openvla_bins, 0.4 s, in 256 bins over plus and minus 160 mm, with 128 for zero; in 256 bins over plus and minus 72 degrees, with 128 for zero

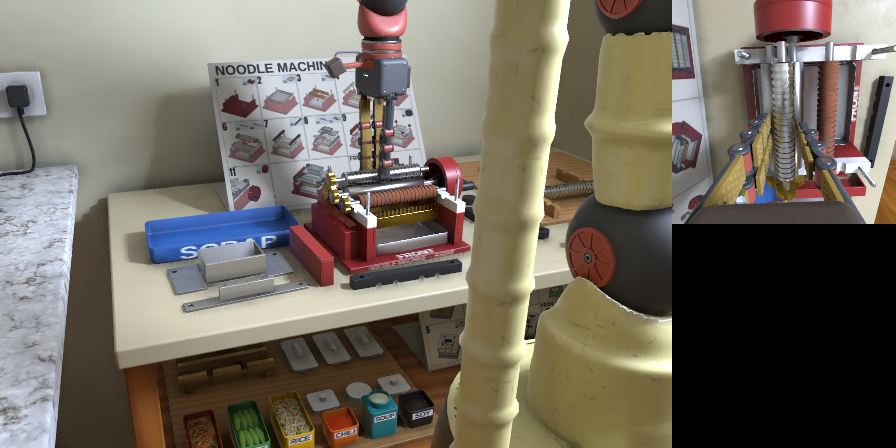R 72 -101 1045, 0 93 37, 41 34 -85, 30. Camera 432, 0 -92 -38

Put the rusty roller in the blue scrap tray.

131 109 112 128 128 128 58
